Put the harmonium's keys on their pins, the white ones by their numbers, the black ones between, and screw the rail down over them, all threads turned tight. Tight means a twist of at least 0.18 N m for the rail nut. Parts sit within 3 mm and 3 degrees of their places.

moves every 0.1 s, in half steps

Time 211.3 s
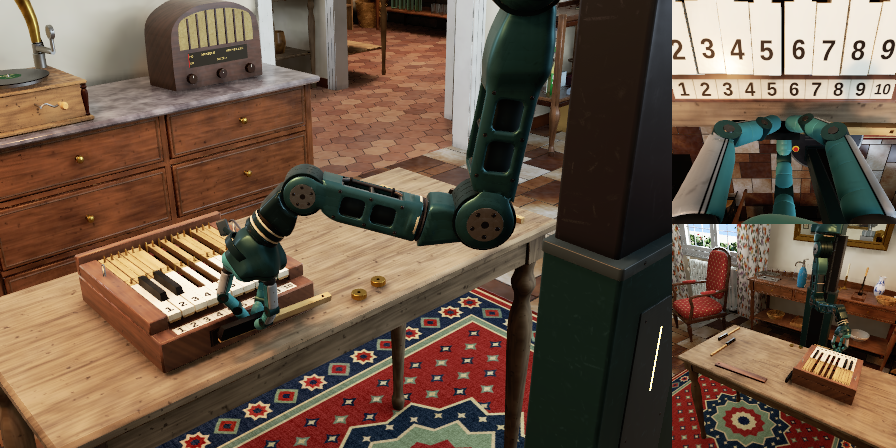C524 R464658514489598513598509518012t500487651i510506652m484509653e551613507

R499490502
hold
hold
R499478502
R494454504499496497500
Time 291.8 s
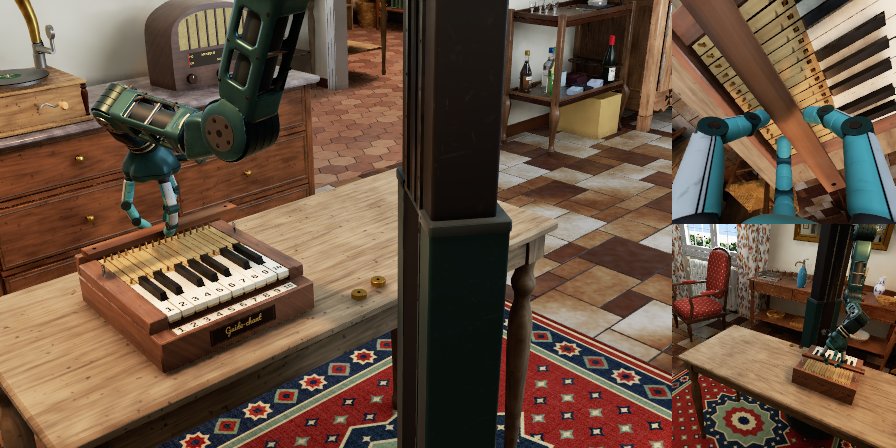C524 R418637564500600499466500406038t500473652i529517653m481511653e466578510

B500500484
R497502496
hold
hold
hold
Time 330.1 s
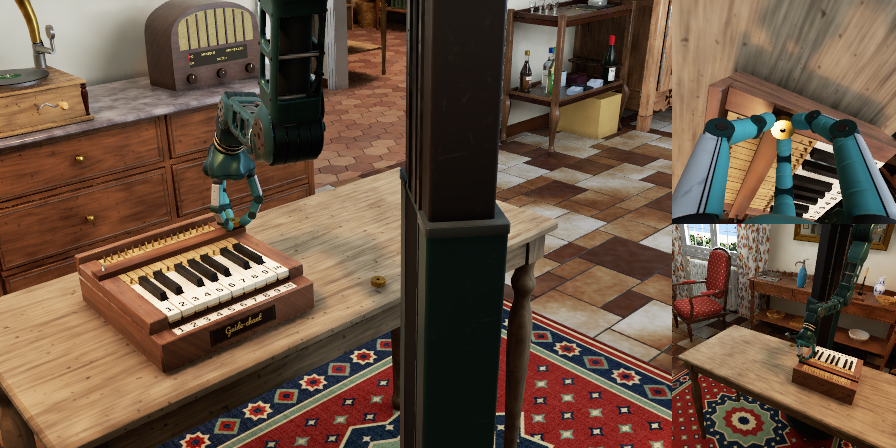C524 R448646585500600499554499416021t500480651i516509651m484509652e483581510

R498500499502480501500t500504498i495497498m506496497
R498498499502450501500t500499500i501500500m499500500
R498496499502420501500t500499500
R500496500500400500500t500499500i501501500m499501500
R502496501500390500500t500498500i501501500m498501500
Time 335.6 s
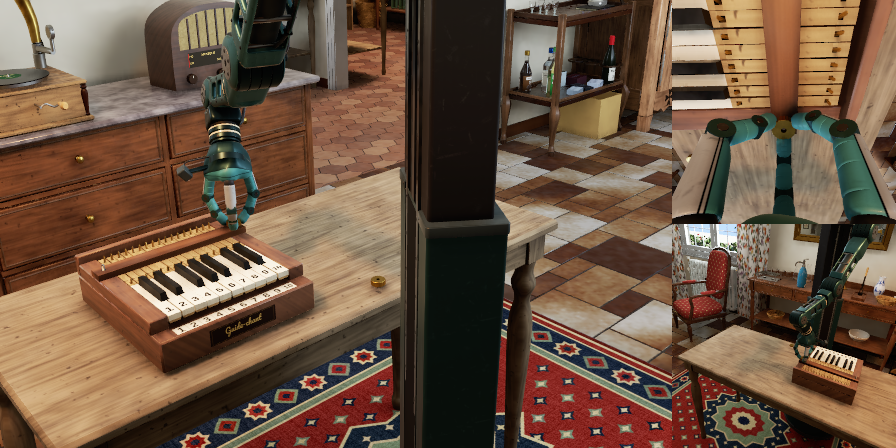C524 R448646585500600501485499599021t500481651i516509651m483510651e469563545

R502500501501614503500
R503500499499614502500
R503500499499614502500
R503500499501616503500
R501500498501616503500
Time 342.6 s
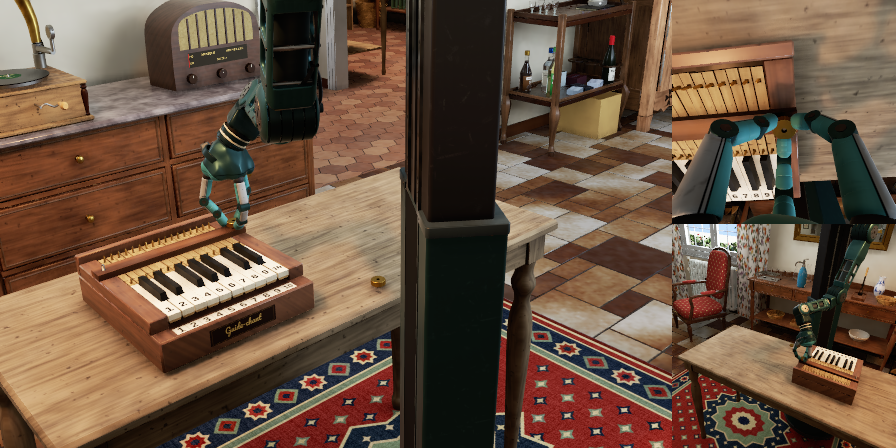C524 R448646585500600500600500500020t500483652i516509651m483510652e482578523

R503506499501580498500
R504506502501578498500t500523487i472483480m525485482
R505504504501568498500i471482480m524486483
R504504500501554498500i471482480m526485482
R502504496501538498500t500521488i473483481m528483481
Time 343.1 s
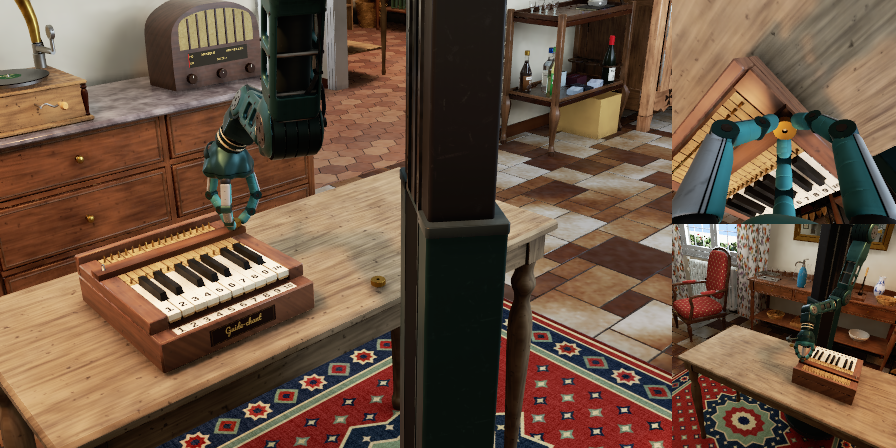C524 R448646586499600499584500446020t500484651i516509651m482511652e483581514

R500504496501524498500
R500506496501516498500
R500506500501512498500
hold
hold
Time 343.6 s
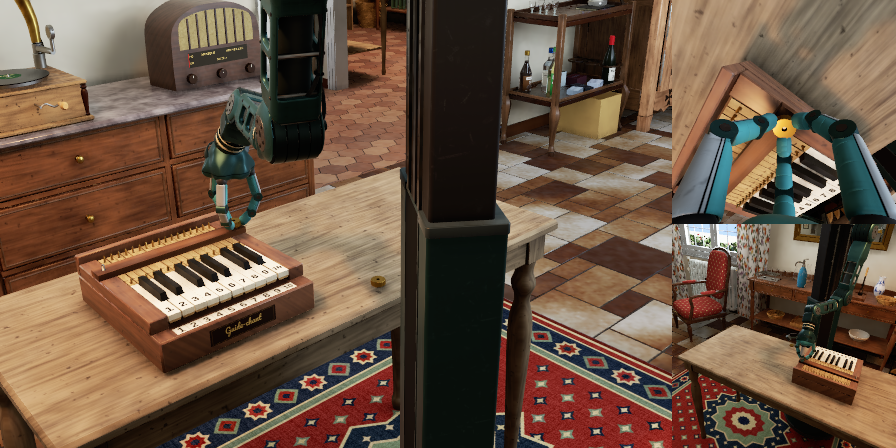C524 R448646585500600500574500432020t500482652i516509651m483510651e483581512

R500506500501500498500t500521489i476485484m525485484
R500506500501498498500t500510496i488493494m512493494
R502506501500496500500t500499500i499500500m500500501
R503506499498492499500i501500500m499501500
R503506499499482497500t500498500m499501500
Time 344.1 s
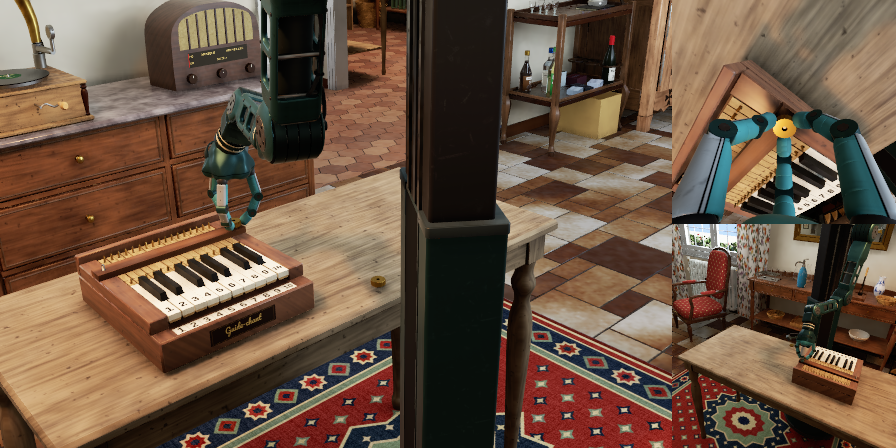C524 R448645585499600500576501435024t500481652i518510652m482510652e483581512

R503506499501466498500t500498499i501501499m499501499
R502502501500440500500t500497500i502501500m497502500
R502498501500416500500t500497500i503502500m498501500
R499496502500404500500t500498500i502501500m499500500
R499498502500402500500
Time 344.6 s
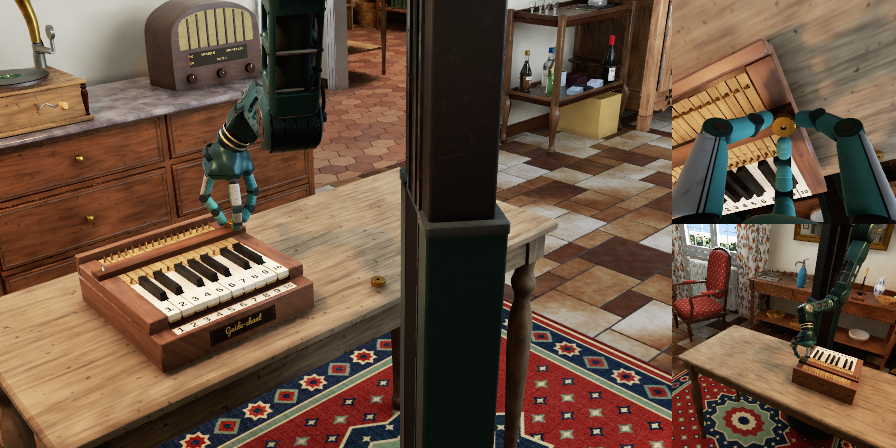C524 R448645585500600500598500478030t500477652i520512652m480512652e483579520

R499502502500404500500t500499500
R501504503500404500500m499501500
R499506502500404500500t500499500i501501501m498501501
R500506500499410502500
R498504499499444502500
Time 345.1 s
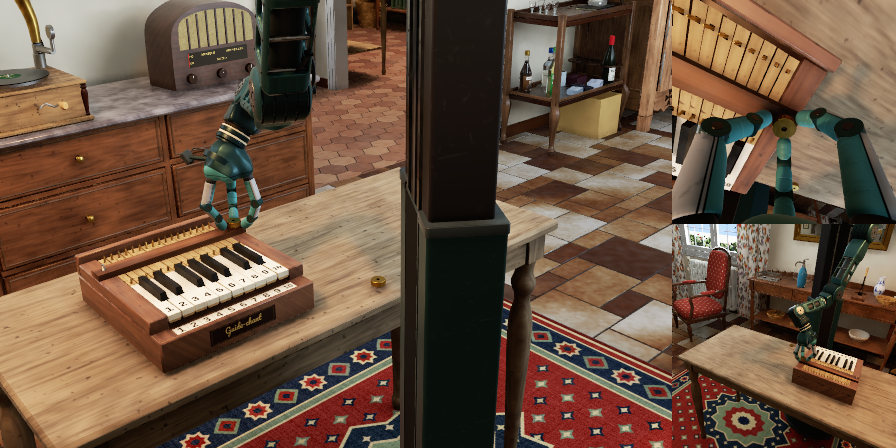C524 R448646585500600501574500567033t500475652i522512652m478512652e478572535

R500502500500478500500
R500502500
hold
hold
hold
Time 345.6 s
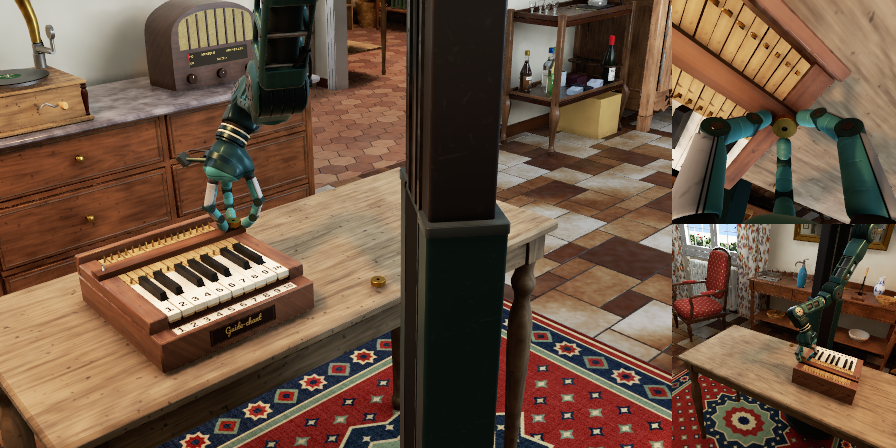C524 R448646585500600501567500574034t500475652i522513652m478513652e477570537

R499504502
R498504504
hold
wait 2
R500502500500502500500t500504500i496498500m504498500
R500502500500504500500
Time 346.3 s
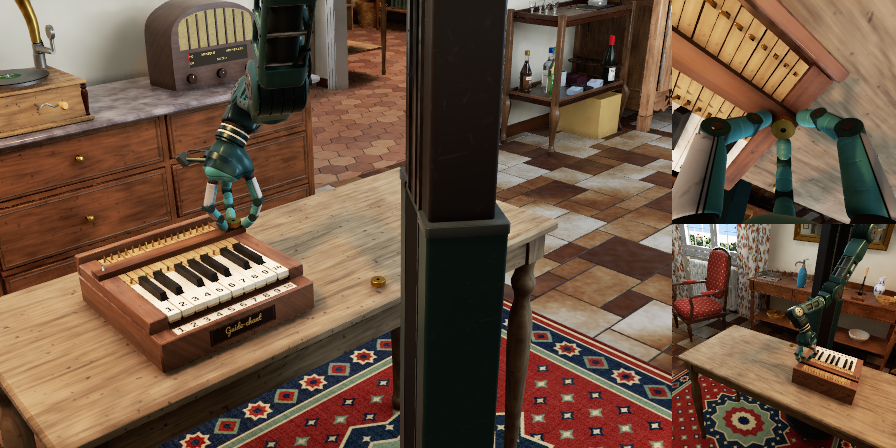C524 R448646585500600501567499574032t500476652i521512653m479512653e477570537

R500502500500508500500t500504500i496497500m504497500
R500502500500510500500t500504500i496497500m499501500
R500502500500516500500t500504500i496497500
R500504500500524500500t500499500i495497500
R502504501500544500500t500508496i489494494m512493495
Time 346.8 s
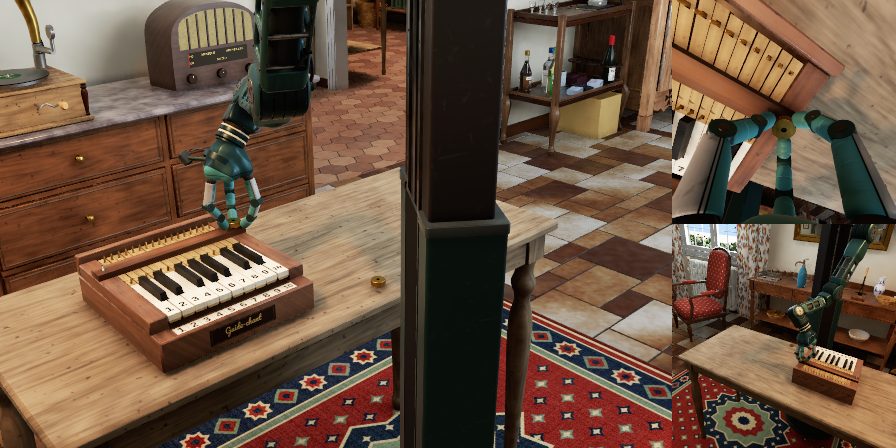C524 R448646585500600501575500567025t500480653i517510653m480512653e478572535

R502504501500564500500t500518491i479488486m524486487
R503504499498574499500t500525486i472484478m530482480
R504504497498576499500t500523487i473484480
R503502495500578500500t500522488i474485481
R503502495500580500500
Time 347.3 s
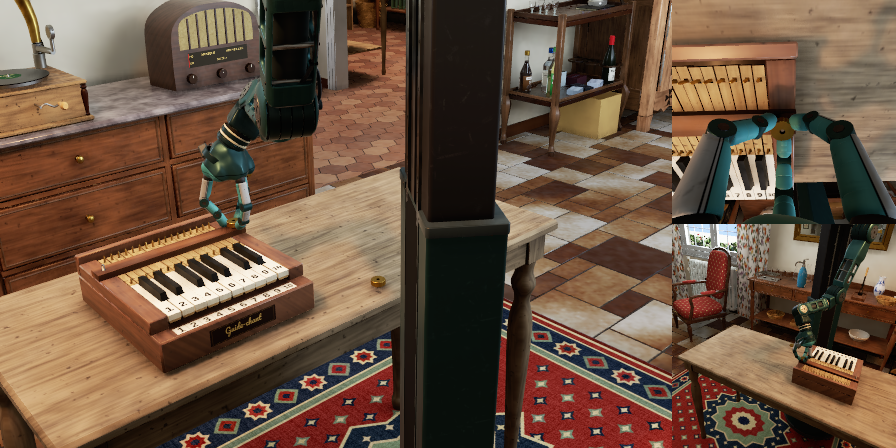C524 R448646586501600500600499507020t500481652i514508651m483510652e482577524

R499502497502580501500
R497504501502580501500m526484482
R501504503500578500500
R501504498500576500500t500521488i472483480m528484481
R500504496500564500500
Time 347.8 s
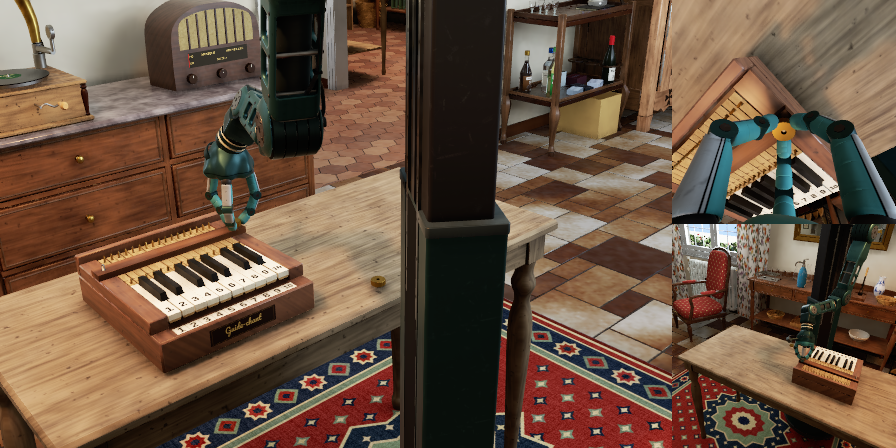C524 R448646586500600500582500442020t500483651i514508651m481511652e483581514

R498504495500548500500i474484481m531482480
R496504498503532499500
R497504501501522498500i474484481m527484481
R499504502498516499500
R501504503498512499500
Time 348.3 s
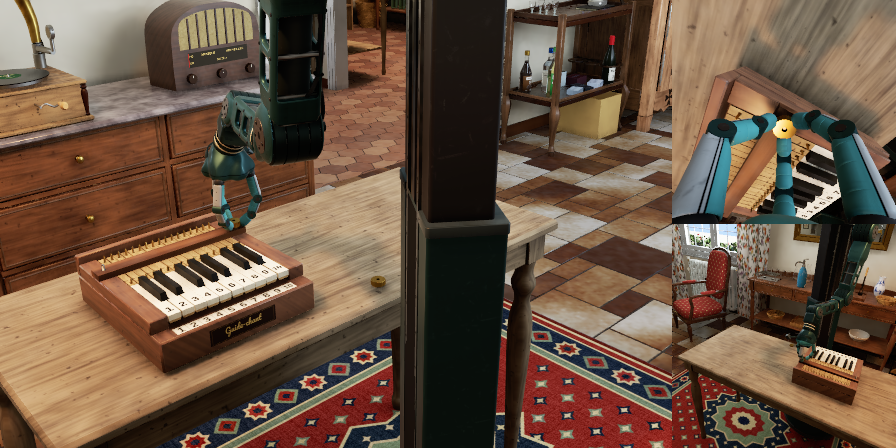C524 R447646585500600500563500423020t500482651i516509652m484509651e483581511

R502504501i472482480m526484482
Ri472482480m526484482
Ri472482480
Ri472482480
Rt500516492i478486486m521488487
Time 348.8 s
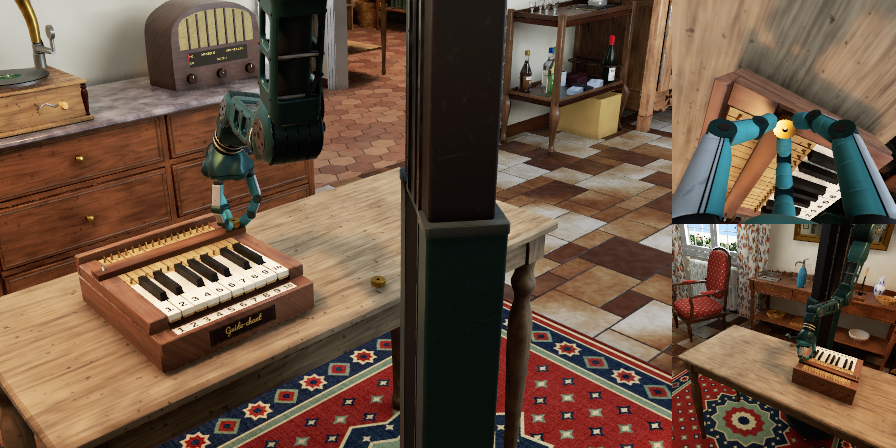C524 R447646585500600500562500421020t500482651i516509652m484509651e483581511

Rt500506498i492495497m507496497
Rt500499500i500500501m499500500
Rt500499500i501500500
Rt500498499i501501499m499501499
Rt500498499i502501499m499501499
Rt500495500i506503500m495503500
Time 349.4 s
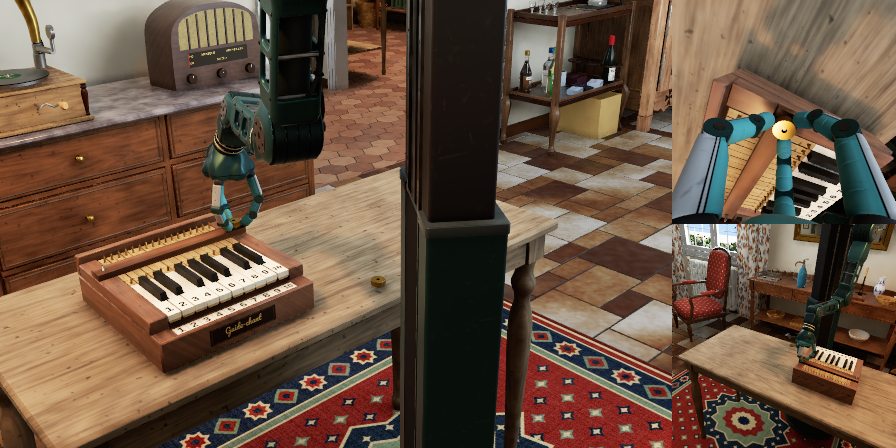C524 R448646585500600500561500421027t500478651i519511652m481511651e483581511

Rt500492501i507504501m493504501
Ri507504501
hold
Ri501501500
hold
hold
Rm498501501
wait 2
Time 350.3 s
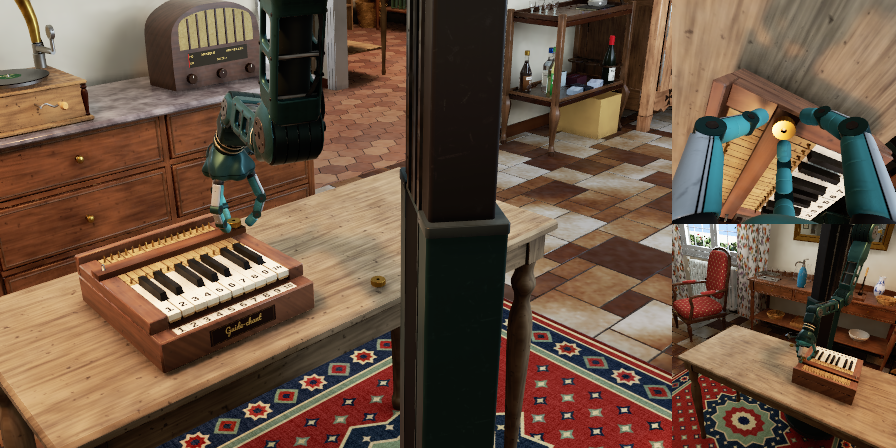C524 R448646585500600500561500421042t500471652i526515653m475514652e483581511

R500478500
R504458500500496500500
R525462499501476498500m500500499
R547482498499454497500m501500500
R564496500500440496500
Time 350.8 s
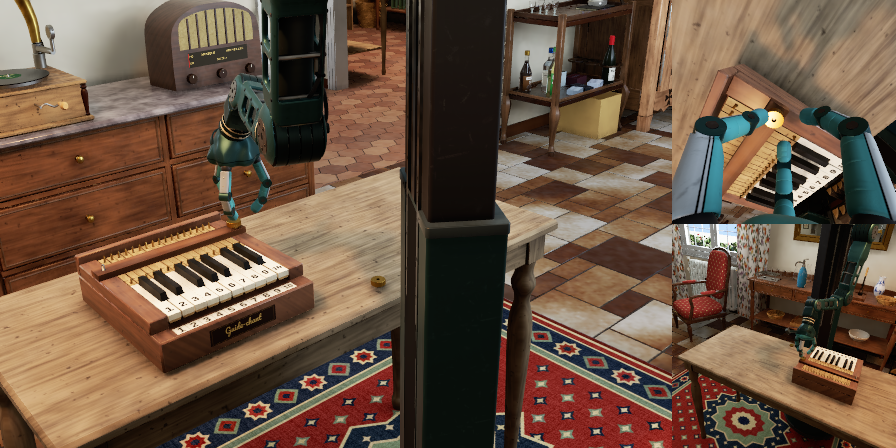C524 R453639585501600500573499432042t500471652i526515653m474515652e485581510

R570504498502432496500
R569514496501426498500
R562520490499424497500
R557524488502422496500
R553530486502422496500
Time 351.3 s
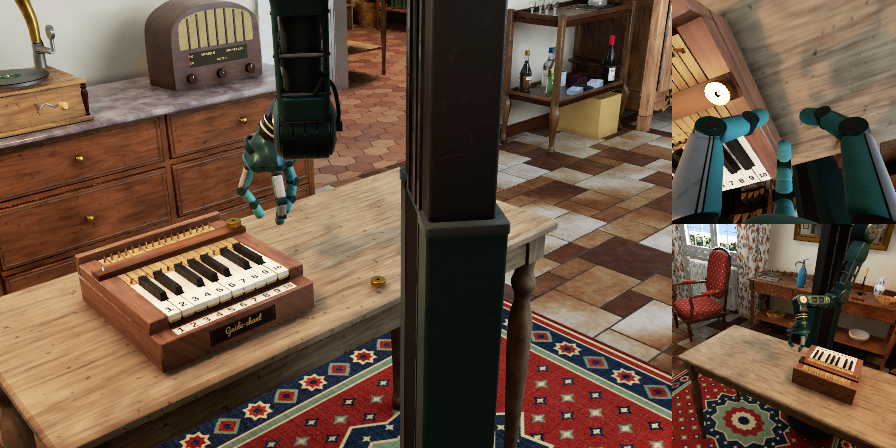C524 R470642583503600502600497491042t500471652i526515653m474515653e489581514

R552532485502422496500
R549532486503422495500
R547534485504422495500
R545534486505422494500
R543534485505422494500
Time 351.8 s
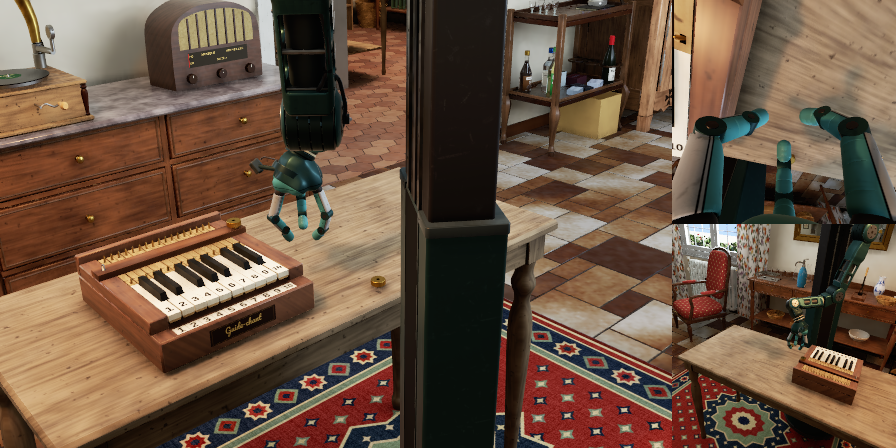C524 R482649579503600508585493552042t500471652i526515653m474515653e491579519

R540532486506422492500
R540530486506420492500
R538528485504418491500
R536524484502418492500
R535518483499418493500
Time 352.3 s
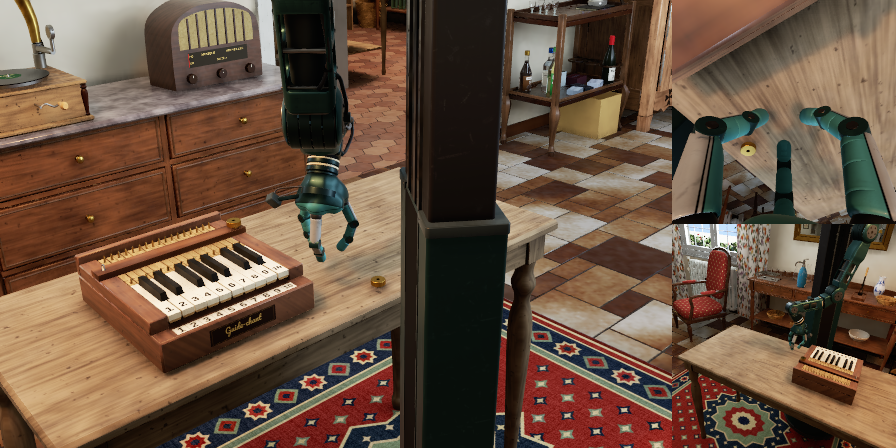C524 R493657575502599515527485595042t500471652i526515653m474515653e492579520

R532512484496418494500
R532508484495418493500
R532504484495418493500
R532502484495416493500
R531502486495416493500
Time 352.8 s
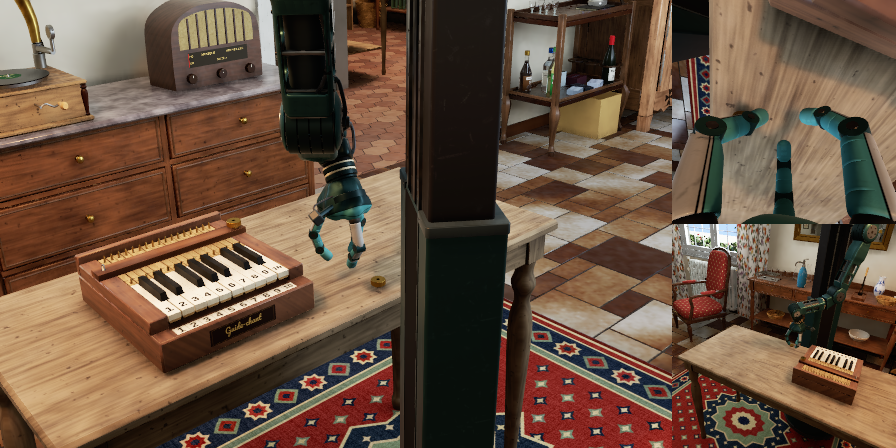C524 R501659570497599511454489588042t500471652i526515653m474515653e491580516

R530502488495416496500
R528502489495416496500
R529502490498416495500
R529502492500414496500
R526504493499414497500
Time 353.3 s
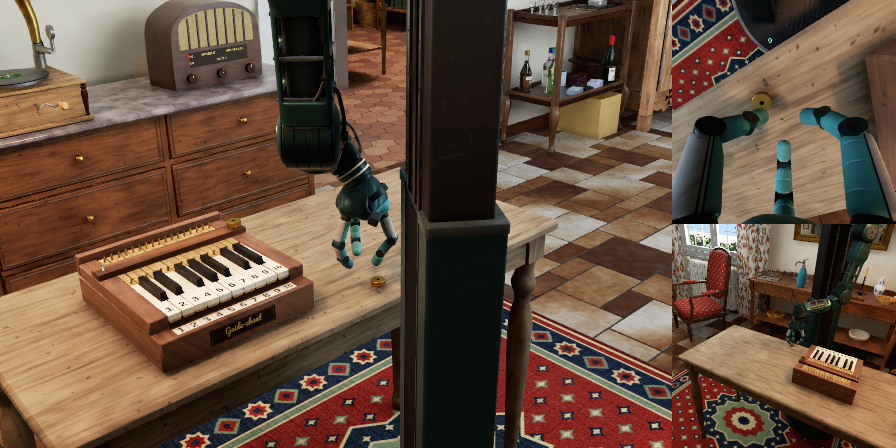C524 R509659567496600504405495531042t500471652i526515653m474515653e491582506

R523504493499414497500
R522506495499416497500
R519506498502418496500
R516508499502422496500
R512508499501432494500
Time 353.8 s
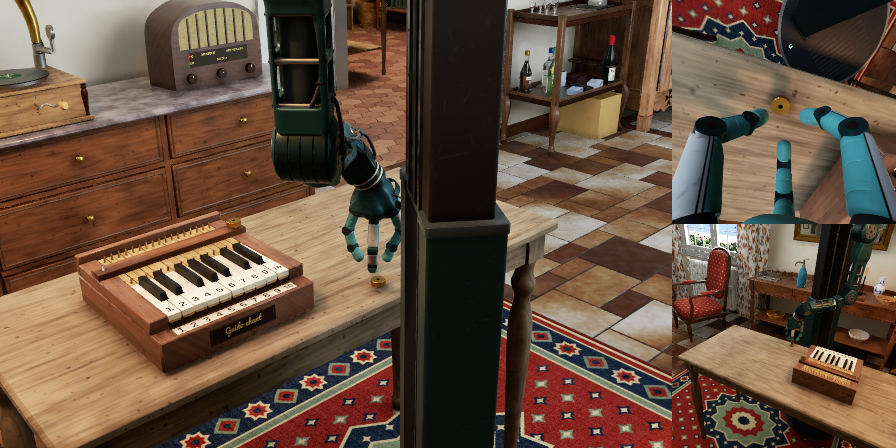C524 R515659566496600501410497456042t500471652i526515653m474515653e490583495

R509510500501444494500
R507510499502458496500
R504510500501472498500
R503508499501486498500
hold
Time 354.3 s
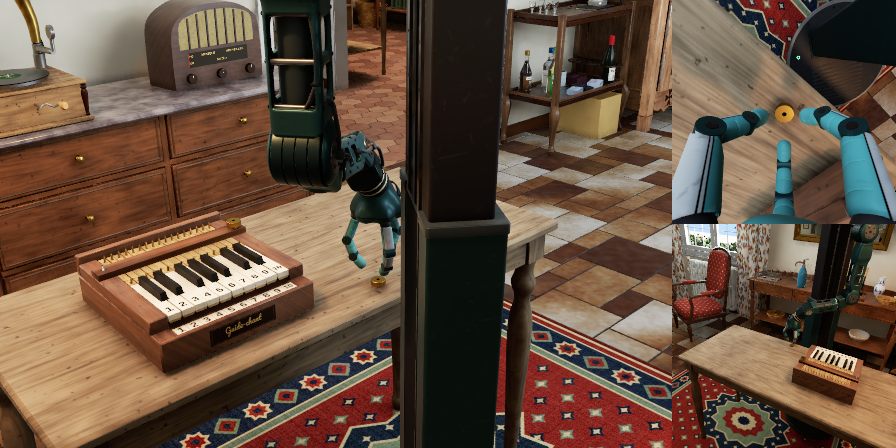C524 R517661566500600500435500424042t500471652i526515653m474515653e489583492

hold
R500502500500500500500
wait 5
R498502499
hold
hold
hold
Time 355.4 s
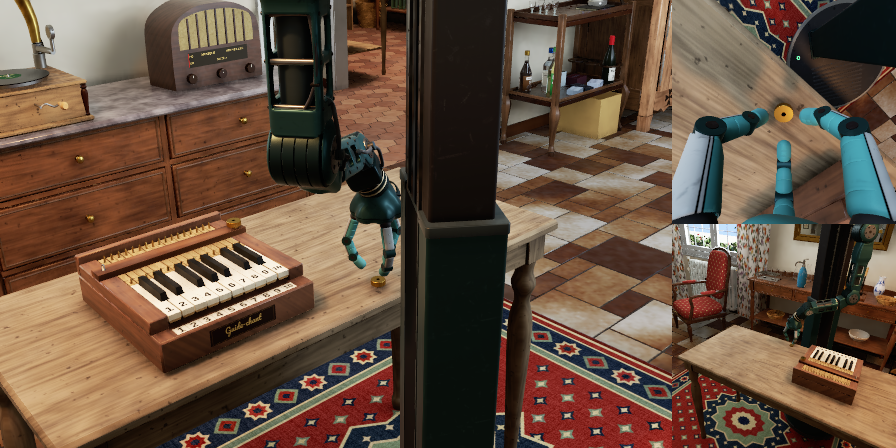C524 R517661566500600500435501424042t500471652i526515653m474515653e489583491

R500518500499500502500
R500534500
R502538501
R502534501
R502526501
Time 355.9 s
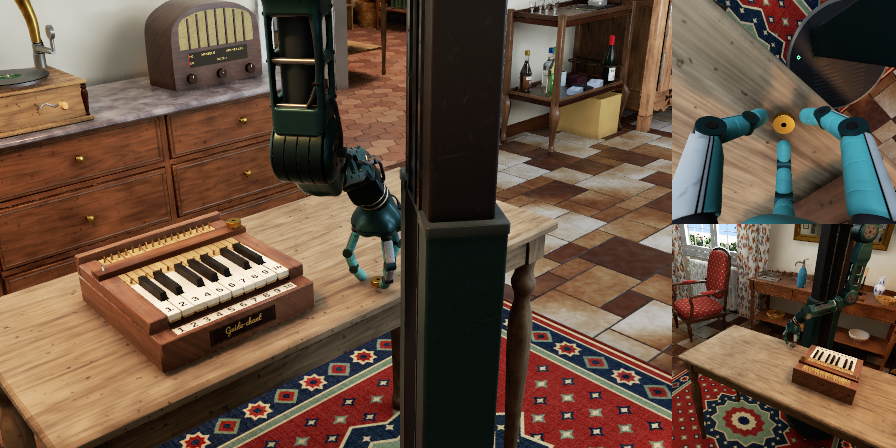C524 R517668566499600500435499424042t500471652i526515653m474515653e490583494

R500520500
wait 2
R500502500
hold
Rt500502501i497498500m503498500
Rt500504501i495497500m505497500
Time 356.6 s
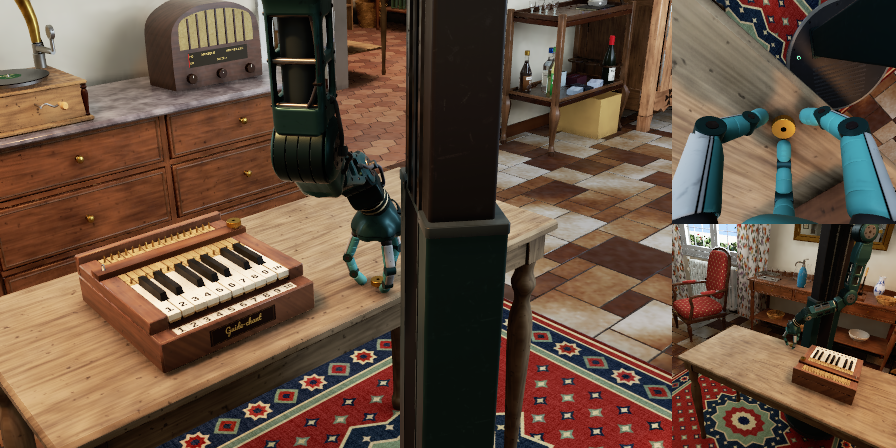C524 R517670566500600500435500424041t500471652i525514653m475514653e490583495

Rt500505500m505497500
Rt500506500i495497500m505497500
Rt500506500i495497500m505497500
Rt500505500i495497500m505497500
Rt500506500i495497500m505497500
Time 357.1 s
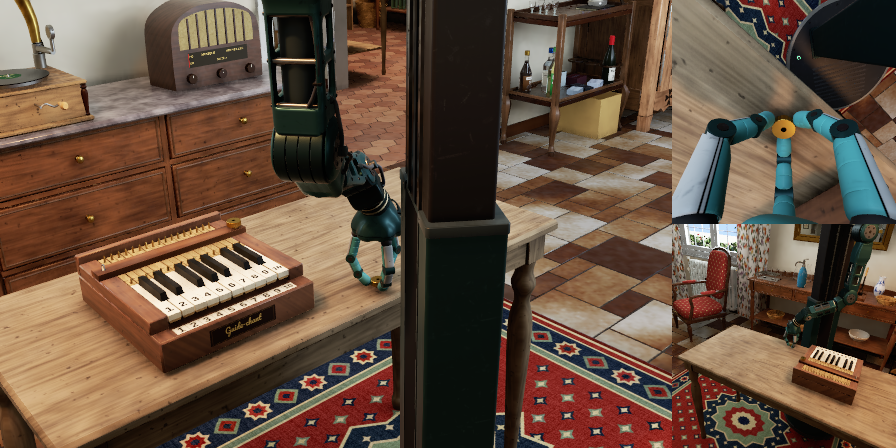C524 R517670565500600500435500424026t500479653i518511653m482511653e490583495

Rt500502499i498499499m503498499
Rt500505497i493496496m507496496
hold
hold
R500498500i495497497
R500492500
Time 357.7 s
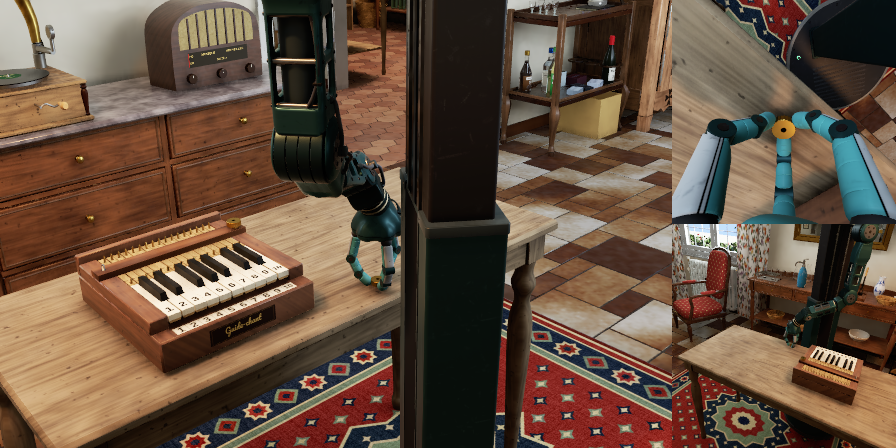C524 R517670565500600500435500424023t500480652i517510652m483510653e490583495

R500480500
R500470500
R500462500
R500460500
R499466502
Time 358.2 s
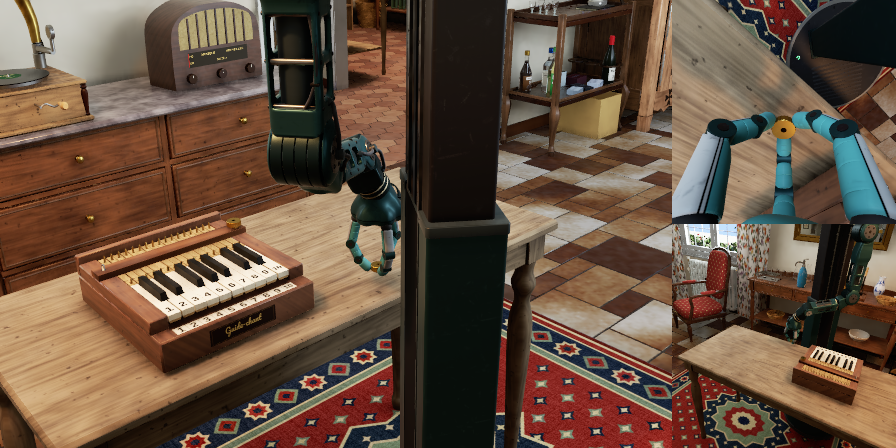C524 R517661566500600500435500424023t500480652i517510652m483510653e489583492

R498476499
R498488499
R500498500
hold
hold
hold
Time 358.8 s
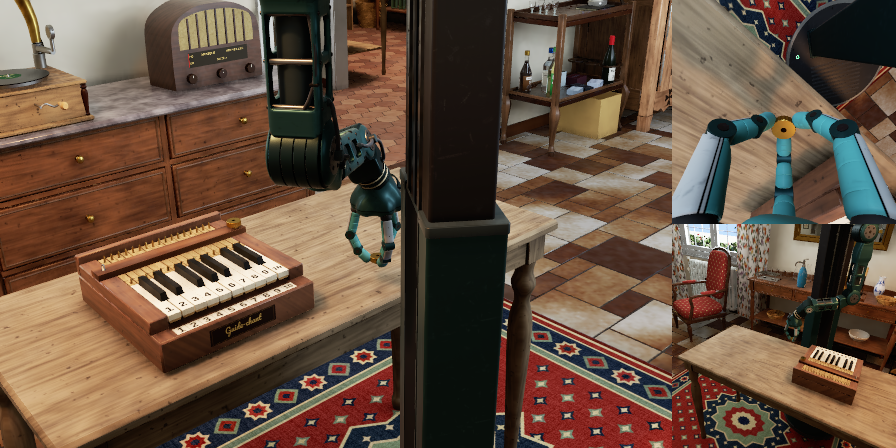C524 R517657565500600500435500424023t500480652i517510652m483510653e489583491

R484492497500490500500
R465482494500480500500
R445474489500470500500
R431468487500464500500
R417464484500458500500
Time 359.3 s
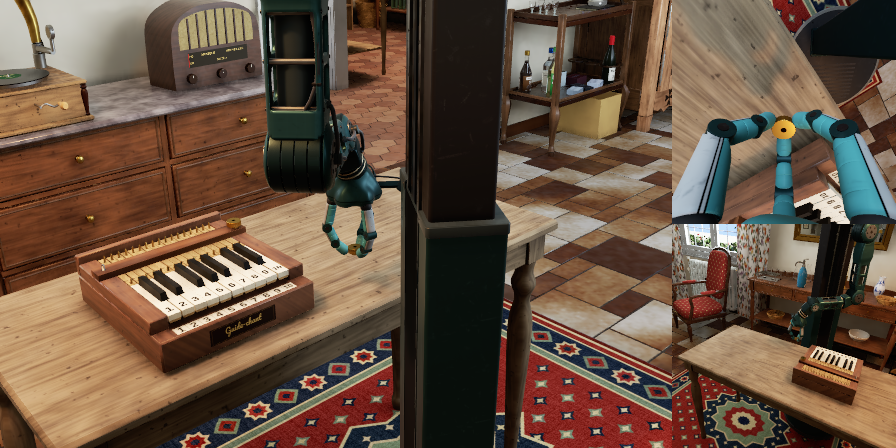C524 R505651563500600500455500411023t500480652i517510652m483510653e489583484

R409464482500454500500
R403468480499452502500
R401472479499452502500
R399476480498452504500
R397482479496454503500
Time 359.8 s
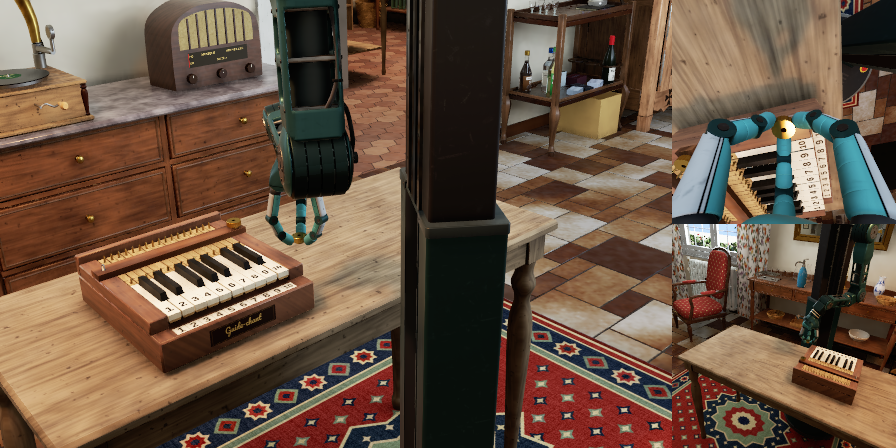C524 R479642558500600500497500400023t500480652i517510652m483510653e493581477

R395486478497454501500
R396490476497454501500
R396492472495454502500
R398494466493454501500
R400494458496454500500
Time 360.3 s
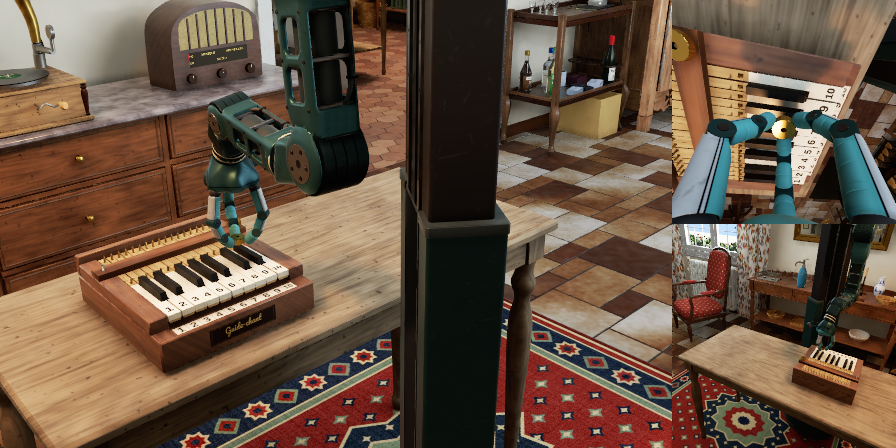C524 R454640552502600497534496406023t500480652i517510652m483510653e497582483

R402496450497454501500
R408496442499454502500
R414498434499454502500
R421498424501456503500
R426498418500456504500
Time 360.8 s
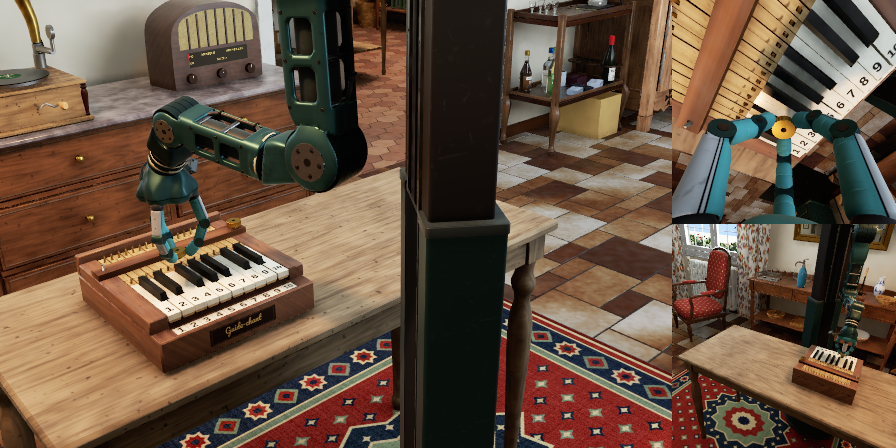C524 R431638536504600498570496428023t500480652i517510652m483510653e497583489

R435498413500456504500
R442500408501454503500
R454500402499456502500
R463500398499456502500
R472500393499456502500
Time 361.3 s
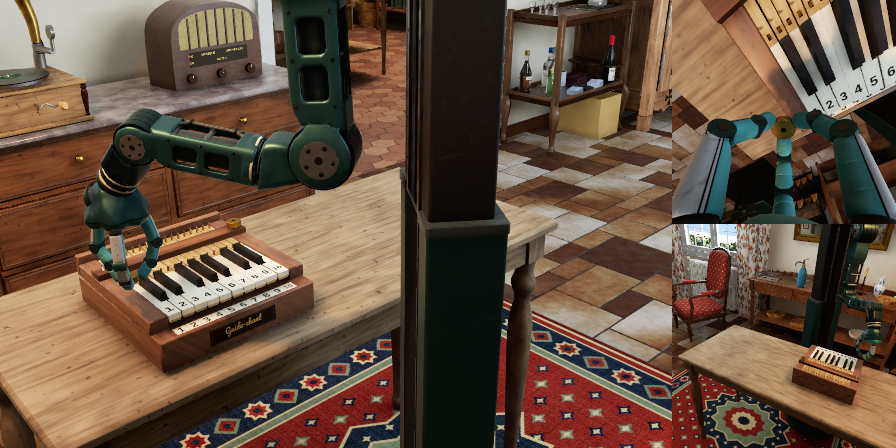C524 R416637509502600501594498466023t500480652i517510652m483510653e497583492

R480500390499456502500
R492500387497458501500
R503502388497458501500
R515502387498458499500
R521502388498460499500
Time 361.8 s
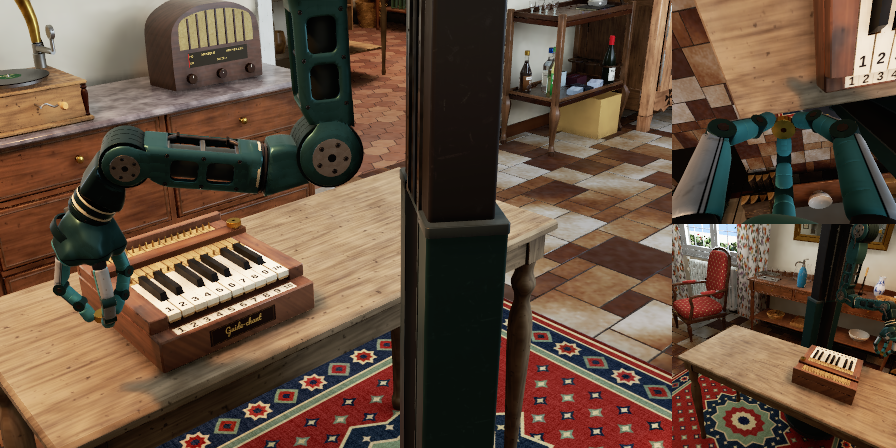C524 R415637482501600502600499501023t500480652i517510652m483510653e497583495

R527500389496462500500i495496498
R530502388496462500500
R534502388497462501500
R536502389497462501500
R537500387498462499500
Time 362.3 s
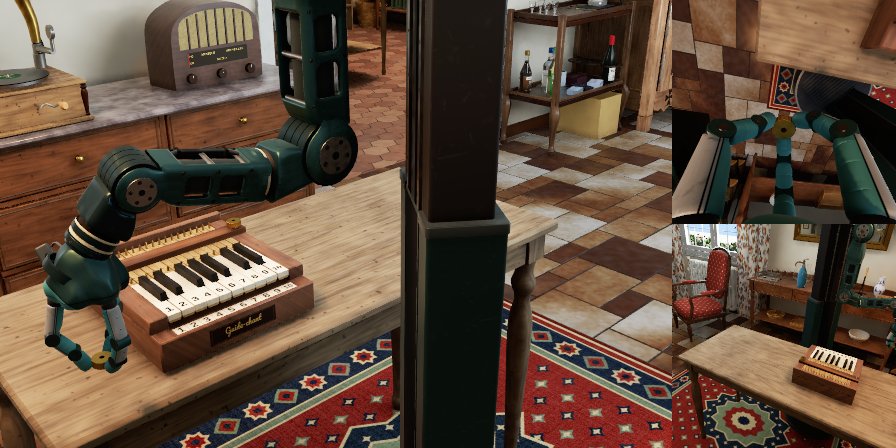C524 R424636450500600501592500539023t500480652i517510652m483510653e494583496

R539500388496464498500
R539500388496464498500
R541502389498466499500
R540500390498468499500
R539500397497470501500
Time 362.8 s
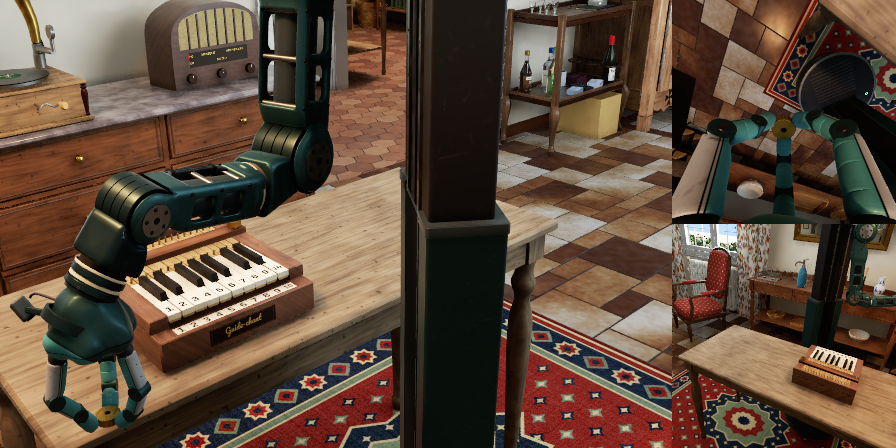C524 R434636421500600501576499565023t500480652i517510652m483510653e486583488

R534500412497474501500
R528500429498478499500
R522500446498484499500
R514502462498490499500
R507502481498494499500
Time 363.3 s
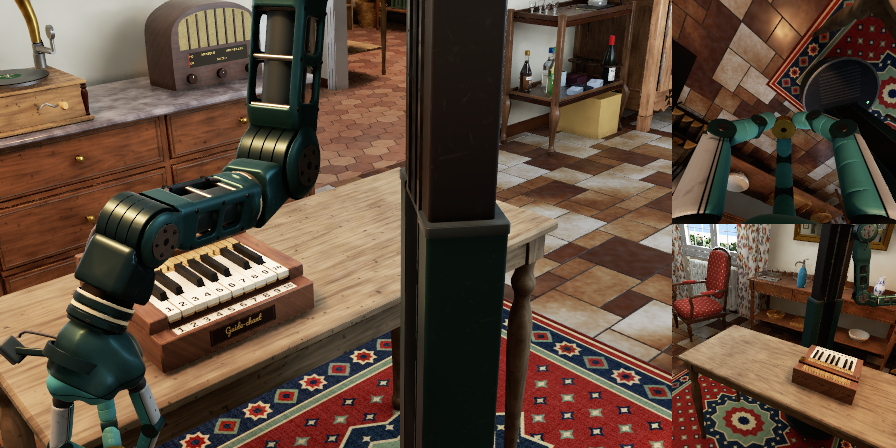C524 R440635406500600500565500576023t500480652i517510652m483510653e482581478

Ri495496498
hold
R500502500
B500500499
B500500496
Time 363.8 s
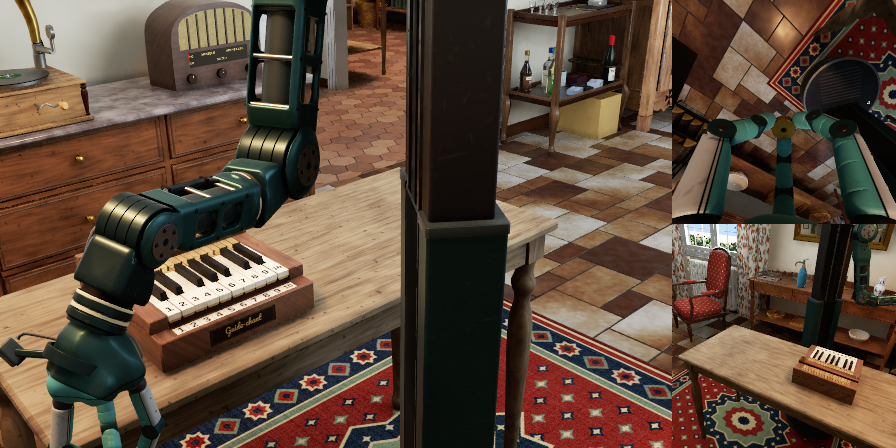C524 R440635405500600500564500577023t500480652i517510652m483510653e482581478

B501500489
B501500479
B502500470
B502500463
R499502502 B502500456
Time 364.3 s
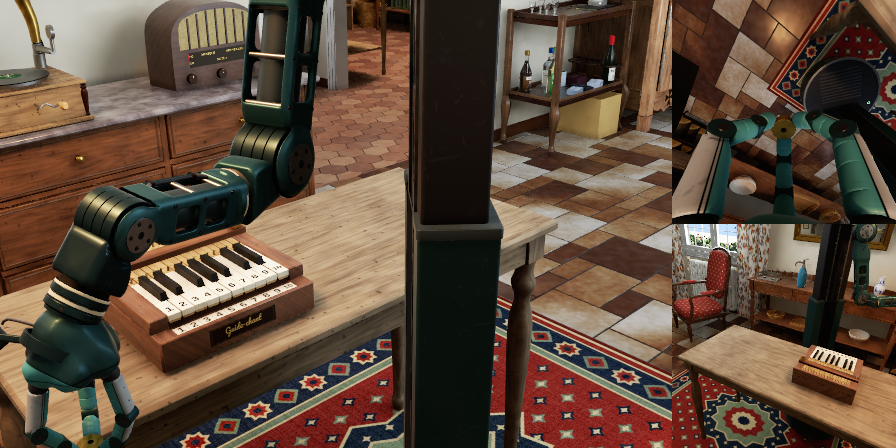C524 R431635412500600500571500570023t500480652i517510652m483510653e480581480

B502500449
R499502502 B503500442
B504500436
B504500431
B504500426
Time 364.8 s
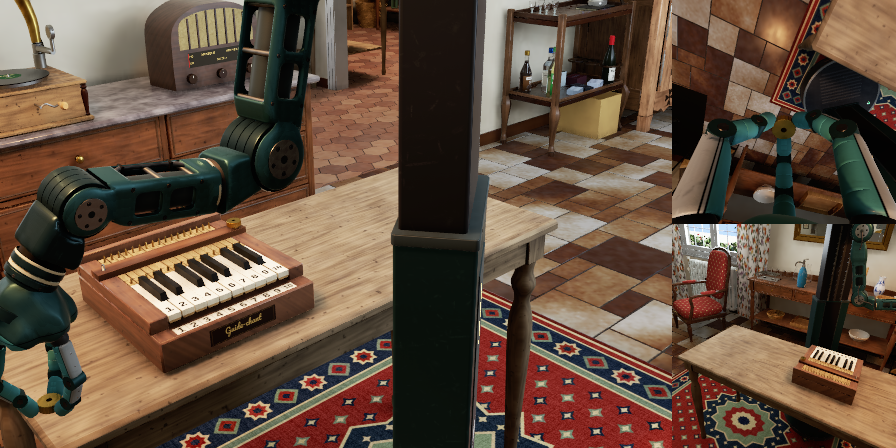C524 R414635430500600500584500555023t500480652i517510652m483510653e476581487

B504500422
Ri495496498 B504500419
Ri495496498 B505500416
R499500502i495496498 B505500415
Ri495496498 B505500414
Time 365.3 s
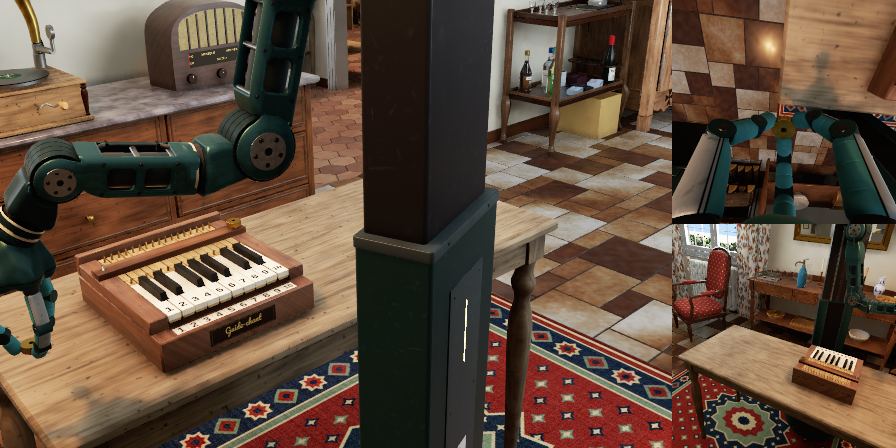C524 R396635465500600500597500524023t500480652i517510653m483510653e472581498

Ri495496498 B504500414
Ri495496498 B505500415
Ri495496498 B505500417
R501502498i495496498 B505500420
Ri495495497 B504500424
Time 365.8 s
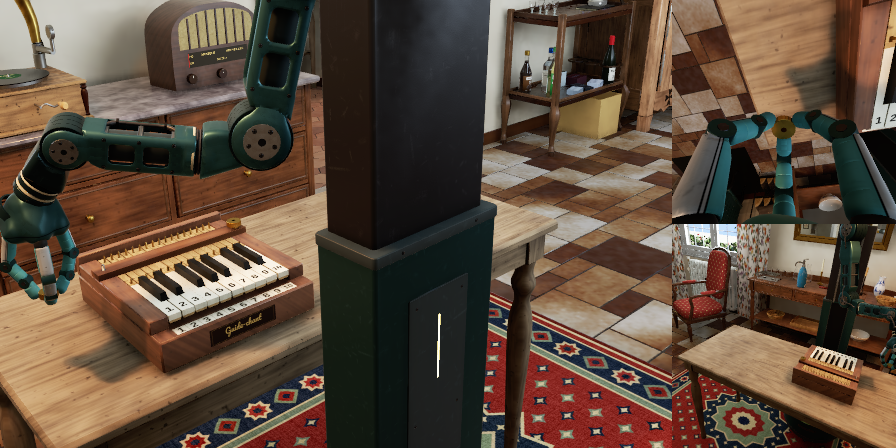C524 R390635501500600500600500494023t500480652i517510653m483510653e472581509

Ri495495497 B504500428
Ri495495497 B503500433
Ri495496498 B503500439
Ri495496498 B503500446
Ri495496498 B503500453
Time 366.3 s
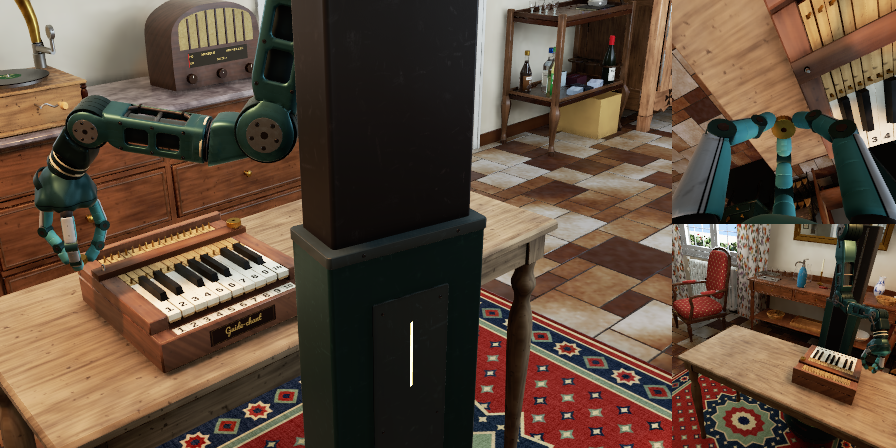C524 R392635528500600500596500472023t500480652i517510653m483510653e475581518

Ri495495497 B503500460
Ri495495497 B502500468
R499502497i495495497 B501500476
Ri495496498 B501500485
Ri495496498 B501500493
